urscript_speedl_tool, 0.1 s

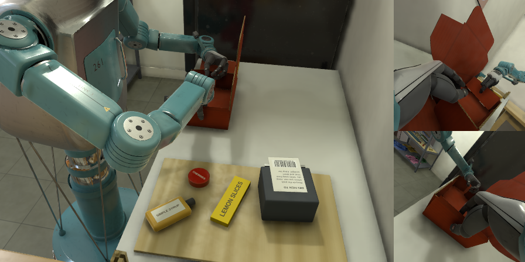R 14 623 869, 4 99 16, 18 -16 97, 11, tips 15 29 124, 16 63 124, 6 47 65. L 45 599 1069, -39 19 -90, -90 14 42, 8, tips 19 -38 123, 21 -60 125, 5 -61 125. Base. Camera 675, 0 63 78, 100 1 0

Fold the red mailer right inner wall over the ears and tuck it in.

speedl(in_tool([-0.001, -0.004, 0.002, 0.00, 0.00, 0.00]), a=5) # right
rq_move(255) # right
set_thumb([0.000, 0.000, 0.000]) # right
set_index([0.000, 0.000, 0.000]) # right
set_middle([0.000, 0.000, 0.000]) # right
speedl(in_tool([0.000, 0.000, 0.000, 0.00, 0.00, 0.00]), a=5) # left
rq_move(224) # left
set_thumb([0.000, 0.000, 0.000]) # left
set_index([0.000, 0.000, 0.000]) # left
set_middle([0.000, 0.000, 0.000]) # left
set_base([0.000, 0.000, 0.00])
